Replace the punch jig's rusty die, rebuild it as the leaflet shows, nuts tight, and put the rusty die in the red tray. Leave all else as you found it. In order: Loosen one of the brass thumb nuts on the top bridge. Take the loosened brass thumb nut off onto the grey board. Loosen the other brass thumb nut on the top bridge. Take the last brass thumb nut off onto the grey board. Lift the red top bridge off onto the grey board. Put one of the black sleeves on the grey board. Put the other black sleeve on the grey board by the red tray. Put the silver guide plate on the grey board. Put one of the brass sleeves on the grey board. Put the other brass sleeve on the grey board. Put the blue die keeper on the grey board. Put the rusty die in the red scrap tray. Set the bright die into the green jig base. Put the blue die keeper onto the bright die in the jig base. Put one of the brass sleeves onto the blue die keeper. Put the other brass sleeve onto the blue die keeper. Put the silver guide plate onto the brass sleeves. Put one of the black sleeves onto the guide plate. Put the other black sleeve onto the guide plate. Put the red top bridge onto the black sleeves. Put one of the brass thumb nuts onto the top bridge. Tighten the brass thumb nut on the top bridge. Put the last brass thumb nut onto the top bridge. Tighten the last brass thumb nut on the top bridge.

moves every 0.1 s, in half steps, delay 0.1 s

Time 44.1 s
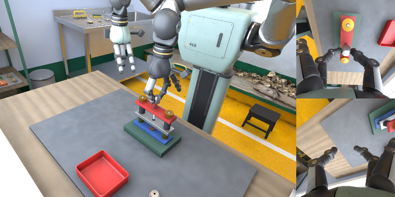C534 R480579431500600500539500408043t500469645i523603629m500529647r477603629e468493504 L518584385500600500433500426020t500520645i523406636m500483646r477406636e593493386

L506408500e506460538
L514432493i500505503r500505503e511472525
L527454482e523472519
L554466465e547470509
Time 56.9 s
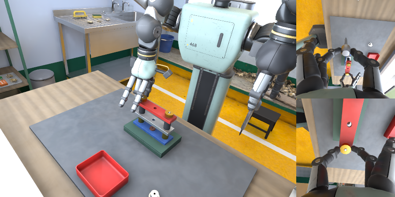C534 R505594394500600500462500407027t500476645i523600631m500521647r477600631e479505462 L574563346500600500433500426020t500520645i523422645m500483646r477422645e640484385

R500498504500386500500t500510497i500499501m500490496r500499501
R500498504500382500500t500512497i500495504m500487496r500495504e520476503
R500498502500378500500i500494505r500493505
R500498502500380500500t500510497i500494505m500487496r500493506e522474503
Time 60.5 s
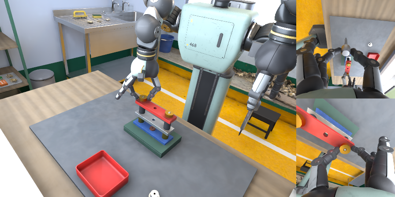C534 R505594395501600500404501527029t500475645i523587641m500522646r477578645e489492465 L574563346500600500433500426020t500520645i523422645m500483646r477422645e640484385

R502498502500620502500
R500498502500618502500i500501499r500502499
R498498502500618502500i500508494r500512494
R500500502500616500500i500509494r500514492
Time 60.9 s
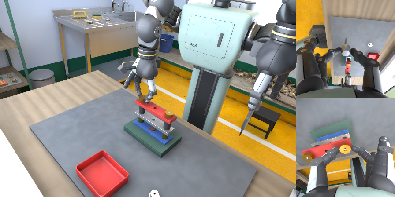C534 R505594395500600500471500596031t500474645i523590639m500523647r477583642e484498464 L574563346500600500433500426020t500520645i523422645m500483646r477422645e640484385

R502500504498616500500i500510492r500517490e488520495
R502498504498618502500i500509493r500515490
R502498504500616500500i500507494r500511492
R500498502500620500500r500506495e494514492
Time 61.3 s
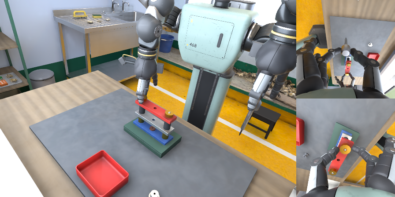C534 R506594395500600500546500589032t500474645i523601631m500523647r477600632e480503463 L574563346500600500433500426020t500520645i523422645m500483646r477422645e640485385

R498500502500618500500e502504494
R500498502500620500500i500503497r500503497e504498496
R500498504500620500500e502504496
R500496502500620500500e504502496
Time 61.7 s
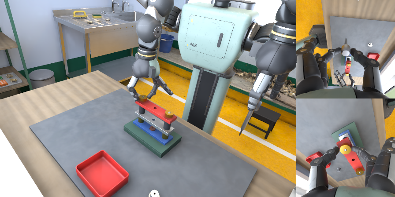C534 R505594395500600500598500520032t500474645i523600632m500523647r477600632e480503463 L574563346500600500433500426020t500520645i523422645m500483646r477422645e640484385

R500500502500620500500e502504496
R500498502500618500500e500504496
R500500504500620500500e502500496
R498498502500620502500e502500496
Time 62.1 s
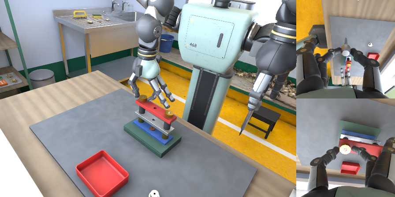C534 R505594395500600500569500427032t500474645i523600631m500523647r477600632e480503463 L574563346500600500433500426020t500520645i523422645m500483646r477422645e640484385

R498498502500620502500e504498498
R500498504498618500500e500504498
R500498504498620500500e500500500
R500498504500620500500
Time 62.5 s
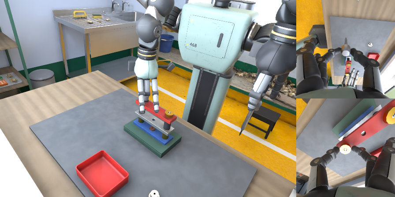C534 R505594394500600500498500400032t500474645i523600631m500523647r477600632e480503463 L574563346500600500433500426020t500520645i523422645m500483646r477422645e640484385

R498498504500614500500e494516492
R498500502500576500500
R500500502500528500500
hold
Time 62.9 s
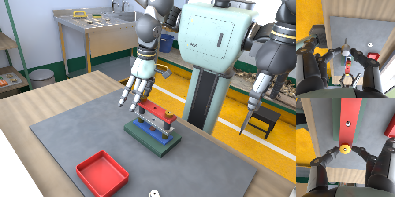C534 R505594394500600501445500416032t500474645i523600631m500523647r477600632e479505462 L574563346500600500433500426020t500520645i523422645m500483646r477422645e640484385

hold
R500498504498498500500t500502500i500502498m500499500r500503497
R500498504498496500500t500506500m500495500
R500498504500494500500
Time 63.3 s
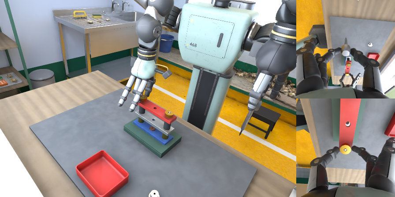C534 R505594395500600500446500416029t500476645i523600632m500522647r477600632e479505463 L574563346500600500433500426020t500520645i523422645m500483646r477422645e640484385

R500498502500486500500t500506500m500495500r500503497
R500498502500448500500t500502499m500498499
R500498502500406500500t500505498i500502498m500493498r500502498e514482501
R500500504500384500500t500509497i500498501m500488496r500499501
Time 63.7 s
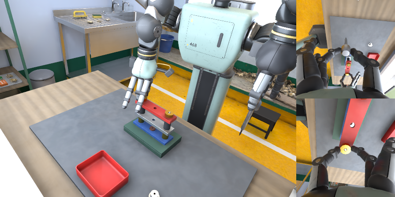C534 R505594394500600500482500402025t500478646i523600632m500520647r477599632e481503463 L574563346500600500433500426020t500520645i523422645m500483646r477422645e640484385

R500498504500382500500t500510496i500495504m500487495r500496504e518476503
R500498504500378498500i500494505m500487495r500494505
R500498504500382498500t500510497i500495503r500494505e522474503
R500498504500382500500i500497502m500487496r500494504
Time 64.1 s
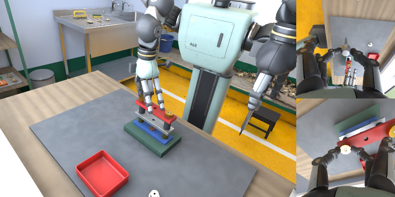C534 R505594395500600500573500431023t500479645i523591639m500520646r477593637e484497464 L574563346500600500433500426020t500520645i523422645m500483646r477422645e640484385

R502498504500380500500
R502498504500378500500i500495503e526476501
R500498504500382500500
R500498504500380500500e530476500
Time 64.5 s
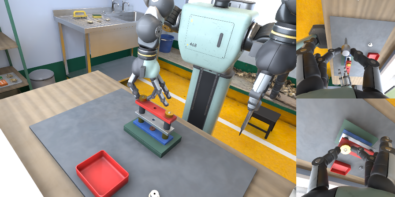C534 R505594395500600500599500514023t500479645i523586641m500519646r477585643e490492465 L574563346500600500433500426020t500520645i523422645m500483646r477422645e640484385

R500498504500382498500i500496502
R500498504500382498500e532478500
R500500504500382500500i500496502r500504497
R500500506500380500500
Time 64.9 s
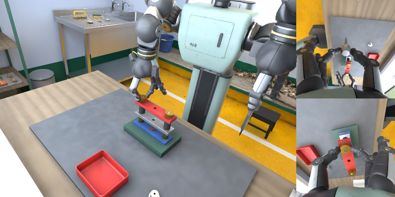C534 R505593395500600500552500585023t500479645i523583643m500519646r477584643e497486466 L574563346500600500433500426020t500520645i523422645m500483646r477422645e640484385

R500500506500382498500i500497502
R500500506500382498500
R500500506500386500500e518494497
R500498504500384500500i500500499e504500496
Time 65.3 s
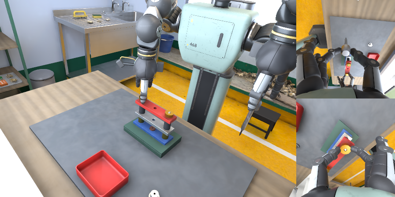C534 R505593395500600500468500595023t500478645i523581645m500519646r477584643e502483466 L574563346500600500433500426020t500520645i523422645m500483646r477422645e640484385

R498500504500386498500e494506496
R498500504500386498500e496504496
R500500504500386500500i500497501e504502496
R500500504500386500500e502502496
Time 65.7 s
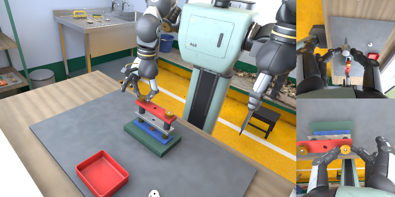C534 R505593394500600500412500547023t500479645i523580644m500519646r477583643e502483466 L574563346500600500433500426020t500520645i523422645m500483646r477422645e640484385

R500500504500388500500e494506496
R498500504500384498500
R498500504500384498500
R500500504500410500500
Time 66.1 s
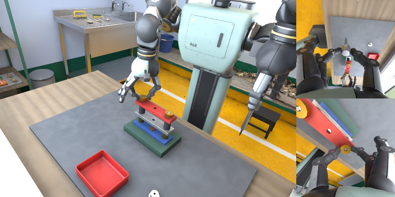C534 R505593394500600500406500466023t500479645i523578645m500520646r477583643e504482466 L574563346500600500433500426020t500520645i523422645m500483646r477422645e640484385

R500500504500458500500
R498500504500490500500
hold
Rt500508497r500505497
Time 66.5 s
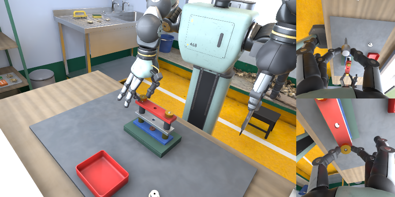C534 R505593394500600500414500448023t500479645i523578645m500520646r477584643e506482466 L574563346500600500433500426020t500520645i523422645m500483646r477422645e640484385

Rt500504499m500494498r500503499
R498500504500504500500t500499500m500500501r500499500e486508497
R500500504498536500500m500501500r500498501e454526497
R500500502498580500500t500499500e416552495
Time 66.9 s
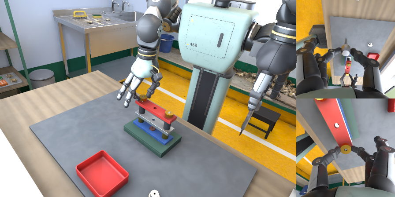C534 R506593395500600500409500458026t500478645i523578645m500521647r477584643e501483466 L574563346500600500433500426020t500520645i523422645m500483646r477422645e640484385

R498498502500610500500t500499500m500500499r500501500e415560491
R496496504500620500500t500497500i500503499m500501500r500502499
R500496504500620502500t500496500i500505498m500503500r500502499
R502498502500620502500i500504498m500502500r500502499
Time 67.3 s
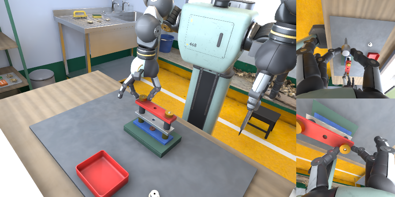C534 R505593395500600500413500550031t500474645i523581644m500523647r477585643e488493465 L574563346500600500433500426020t500520645i523422645m500483646r477422645e640484385

R502498502500620500500t500499499
R500500502500622500500i500511494r500507495
R498500502500618502500t500501500i500516490r500513491
R500498504500614502500t500501500i500515490r500510492e494516494
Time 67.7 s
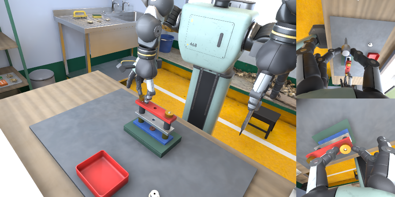C534 R505594395500600500475500597032t500474645i523590639m500524647r477589640e483499464 L574563346500600500433500426020t500520645i523422645m500483646r477422645e640484385

R502498504500614500500i500511491
R502498504500618500500i500507494e490520493
R500498502500616500500i500505496r500511491
R500498502500620502500e498508494
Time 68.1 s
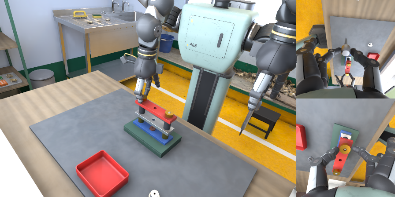C534 R505593395500600500566500575032t500474645i523602630m500524647r477596635e480503463 L574563346500600500433500426020t500520645i523422645m500483646r477422645e640484385

R500500502500618502500r500509492e504500496
R502498502500618500500e504496498
R500498502500622500500r500501499e500504498
R498498502500620502500e502502498
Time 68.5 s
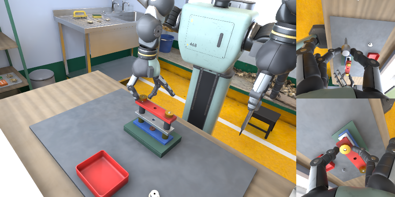C534 R506593395500600500600500507032t500474645i523602629m500524647r477602629e481503463 L574563346500600500433500426020t500520645i523422645m500483646r477422645e640484385

R498500502500620500500e500506496
R500498502498618500500e500502498
R500498504500620500500e502500498
R500498504500620500500e502500498
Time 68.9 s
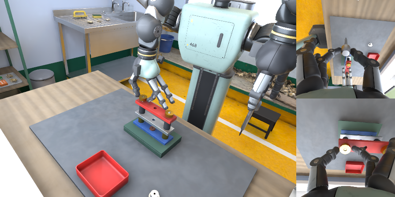C534 R506593394500600500567500426032t500474645i523602629m500524647r477603629e481503463 L574563346500600500433500426020t500520645i523422645m500483646r477422645e640484385

R498498504500618500500e500502498
R498498504500618502500e500504496
R498498502500620502500e502502496
R500500502498620500500
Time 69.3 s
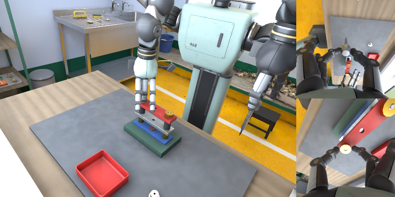C534 R505593394500600501484500401032t500474645i523602629m500524647r477603629e481503463 L574563346500600500433500426020t500520645i523422645m500483646r477422645e640484385

R500500504498592500500e492516496
R500500504500544500500
hold
hold
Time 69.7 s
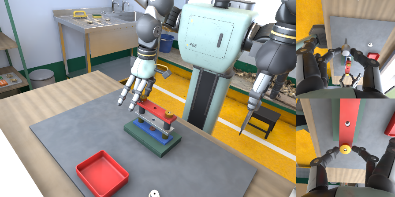C534 R505593394500600500445500416032t500474645i523602629m500524647r477603629e480505462 L574563346500600500433500426020t500520645i523422645m500483646r477422645e640485385

R500498504
Rt500504500m500496500
R500498504500496500500t500505500m500495500
R500498502500494500500t500505500m500495500
Rt500505500m500495500
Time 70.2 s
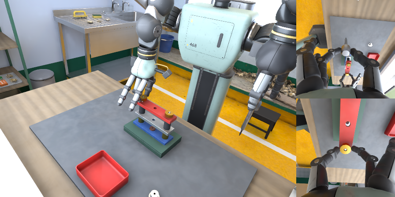C534 R505593394500600500447500415026t500477645i523602629m500521647r477603629e480505462 L574563346500600500433500426020t500520645i523422645m500483646r477422645e640484385

R500498504500470500500t500502499m500496499
R500500504500424500500t500506498i500497503m500492497r500497503
R500500502500392498500t500509497i500494505m500487495r500494505e514478503
R500498504500382498500r500494505
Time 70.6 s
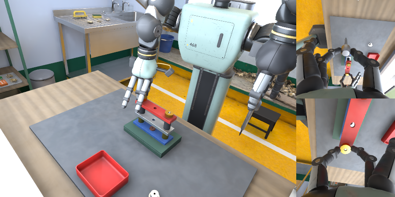C534 R505594394500600500482500402024t500478645i523602630m500520647r477602630e481502463 L574563346500600500433500426020t500520645i523422645m500483646r477422645e640484385

R500498504500382500500t500509497i500494505m500487495r500494505
R500498504500382500500i500494505r500494505e522476503
R500498504500380498500i500493505r500494505
R502498504500384498500i500493505r500494505e524474503
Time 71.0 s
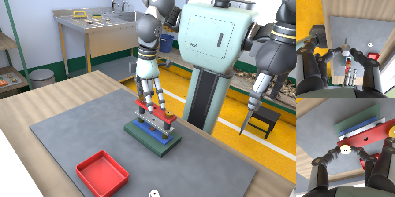C534 R505593395500600500565500424023t500479645i523594636m500519646r477595636e485497464 L574563346500600500433500426020t500520645i523422645m500483646r477422645e640485385

R500498504500382500500
R500498504500382500500i500495503m500487496r500497502
R500498504500382498500e526478503
R500498504500378498500
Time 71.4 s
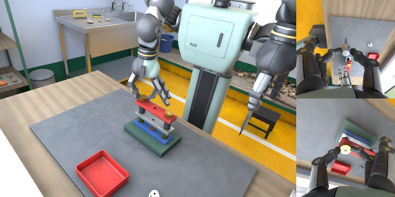C534 R505593395500600500600500502023t500479645i523587641m500519646r477588641e491491465 L574563346500600500433500426020t500520645i523422645m500483646r477422645e640484385

R500498504498378500500i500497501
R500500506500380500500e532478500
R500500504500380498500i500497501
R500498504500380498500i500495502
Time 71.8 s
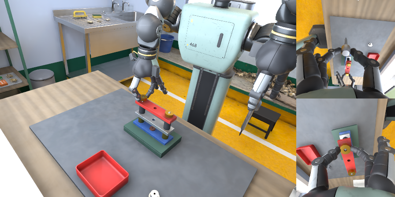C534 R505593395500600500561500579023t500478645i523583643m500519646r477587641e497486466 L574563346500600500433500426020t500520645i523422645m500483646r477422645e640484385

R500498504500382500500
R500500504500384500500e522490497
R500498504500384498500i500497501e504500498
R498500504500386498500e498504498
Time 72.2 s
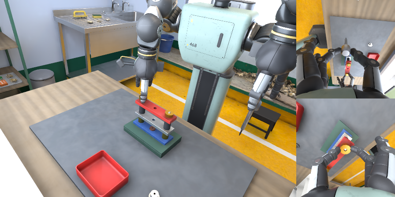C534 R505593395500600500468500595023t500478645i523579644m500519646r477587641e502483466 L574563346500600500433500426020t500520645i523422645m500483646r477422645e640484385

R498500504500386498500e502502496
R500498504500386500500e502502496
R500500504500386500500e496504496
R500500504500388498500e498504496
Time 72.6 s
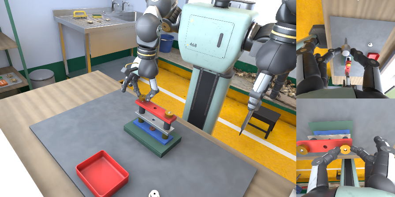C534 R505593395500600500412500548023t500478645i523577645m500519646r477587641e502483466 L574563346500600500433500426020t500520645i523422645m500483646r477422645e640484385

R500500504500384498500e502502496
R500500504498382500500
R500500504498392500500
R500498504500436500500
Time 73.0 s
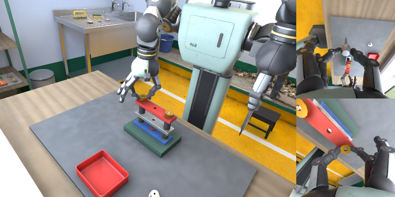C534 R505593394500600500406500465023t500479645i523577645m500519646r477587641e505482466 L574563346500600500433500426020t500520645i523422645m500483646r477422645e640484385

hold
hold
hold
Rt500506498m500490497r500501499
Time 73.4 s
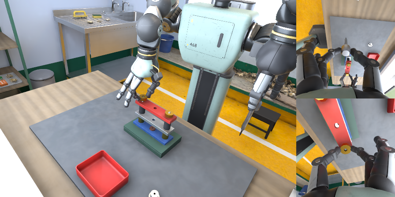C534 R505593394500600500414500449023t500479645i523577645m500519647r477587641e506481466 L574563346500600500433500426020t500520645i523422645m500483646r477422645e640484385

R500500504500504500500t500502499m500497499e486510495
Rt500499500m500501500r500501500e480512495
R498500504500512500500r500502499e476514495
R500500502500550500500t500499500e446534495
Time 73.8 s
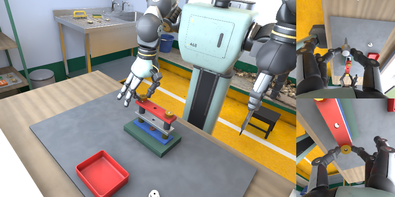C534 R505593395500600500412500453026t500478645i523577645m500521647r477586642e502483466 L574563346500600500433500426020t500520645i523422645m500483646r477422645e640484385

R500498502500592500500t500498500m500501500e421554492
R498498504500610500500t500497500i500503499m500503500r500502499
R498498504500616502500
R500498504500612502500t500498500
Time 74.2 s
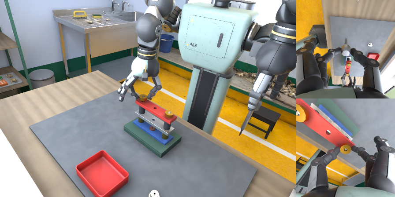C534 R505593395500600500404500526031t500475645i523579644m500524647r477588641e490492465 L574563346500600500433500426020t500520645i523422645m500483646r477422645e640484385

R502498504498612502500t500499500i500503499r500502499
R502498502498614500500i500512493r500506496
R500498502500614500500i500516491m500499500r500511491
R498498502500616500500i500515490r500509493
